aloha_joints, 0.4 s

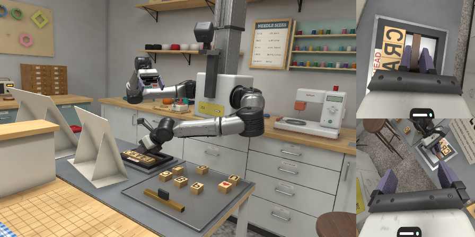R joints 78 32 -48 113 -83 76 2, 471 -36 307, 11 77 -63, 98 -20 -8, 94. L joints 82 41 -96 92 -71 38 -36, 594 103 41, 20 -69 -69, -96 -28 0, 23. Torso joints 271. Base. Camera 1122 1004 409, -61 -77 -20, -79 61 6
[1.435, 0.715, -1.672, 1.613, -1.241, 0.668, -0.622, 0.24, 1.353, 0.564, -0.829, 1.966, -1.444, 1.328, 0.042, 1.00, 0.271, 0.000, 0.000, 0.000]

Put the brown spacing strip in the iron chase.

[1.462, 0.745, -1.679, 1.676, -1.265, 0.667, -0.570, 0.24, 1.353, 0.564, -0.829, 1.967, -1.444, 1.328, 0.043, 1.00, 0.271, 0.000, 0.000, 0.000]
